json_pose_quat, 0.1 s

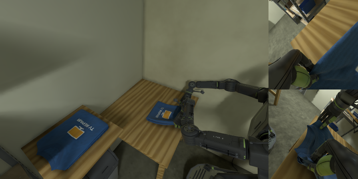R 516 -161 878, 0 9 -100, -15 99 9, 1, tips 15 36 126, 21 52 126, 4 53 126, -13 48 122, -28 49 109. L 483 56 879, 1 -19 -98, -6 -98 19, 2, tips 14 -35 125, 22 -52 126, 4 -52 126, -13 -47 122, -28 -49 110. Base. Camera 276 760 1745, 55 -58 -60, -74 -68 -2
{"right": {"position": [0.516, -0.161, 0.878], "rotation": [0.001, -0.073, 0.996, 0.045], "gripper": 0.001, "thumb": [0.015, 0.036, 0.126], "index": [0.021, 0.052, 0.126], "middle": [0.004, 0.053, 0.126], "ring": [-0.013, 0.048, 0.122], "little": [-0.028, 0.049, 0.109]}, "left": {"position": [0.483, 0.056, 0.879], "rotation": [0.097, 0.995, -0.031, 0.011], "gripper": 0.002, "thumb": [0.014, -0.035, 0.125], "index": [0.022, -0.052, 0.126], "middle": [0.004, -0.052, 0.126], "ring": [-0.013, -0.047, 0.122], "little": [-0.028, -0.049, 0.110]}, "base": [0.000, 0.000, 0.000]}

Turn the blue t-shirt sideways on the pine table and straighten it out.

{"right": {"position": [0.520, -0.159, 0.894], "rotation": [0.002, -0.073, 0.996, 0.045], "gripper": 0.000, "thumb": [0.018, 0.071, 0.109], "index": [0.019, 0.032, 0.117], "middle": [0.005, 0.044, 0.121], "ring": [-0.012, 0.048, 0.122], "little": [-0.028, 0.050, 0.109]}, "left": {"position": [0.487, 0.057, 0.895], "rotation": [0.098, 0.995, -0.031, 0.011], "gripper": 0.000, "thumb": [0.019, -0.068, 0.110], "index": [0.019, -0.032, 0.117], "middle": [0.005, -0.042, 0.121]}}
